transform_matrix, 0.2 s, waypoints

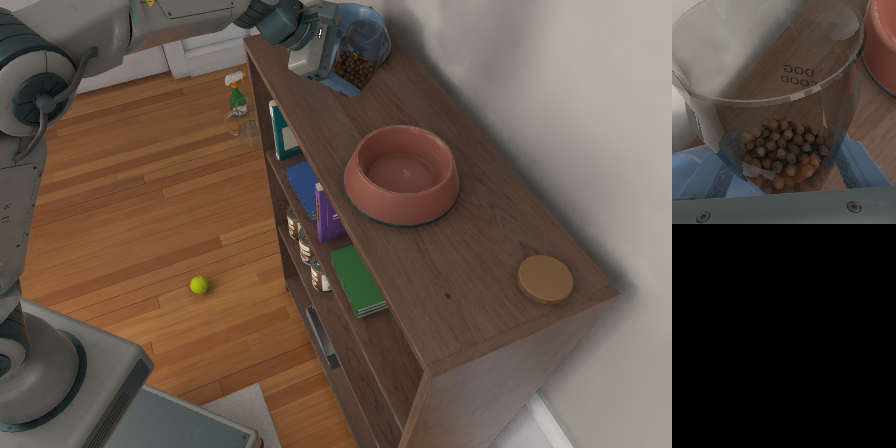R 662 -311 733, 44 -57 -70, -88 -14 -44, 72. Camera -38 -557 1280, 56 23 -80, 37 -93 -1
matrix: -0.152 -0.885 0.440 0.662 -0.812 -0.143 -0.566 -0.311 0.564 -0.443 -0.697 0.733; gripper: 0.072

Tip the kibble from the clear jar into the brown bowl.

matrix: -0.248 -0.839 0.485 0.664 -0.859 -0.042 -0.511 -0.322 0.449 -0.543 -0.710 0.735; gripper: 0.062
